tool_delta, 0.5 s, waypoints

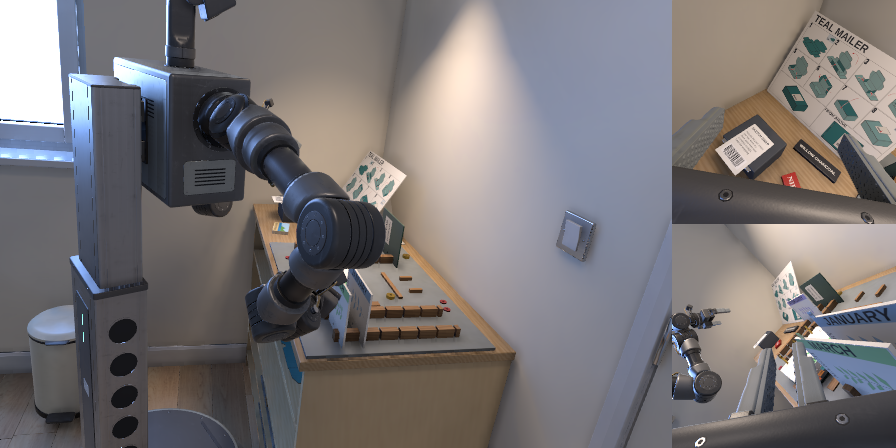R 29 467 1011, 23 -3 97, 83 52 -18, 18. L -142 332 1768, 54 49 69, 79 -2 -61, 110. Base. Camera 652, 4 33 94, 99 -12 0

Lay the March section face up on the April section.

R525569452531459448500 L500500500 B500500500
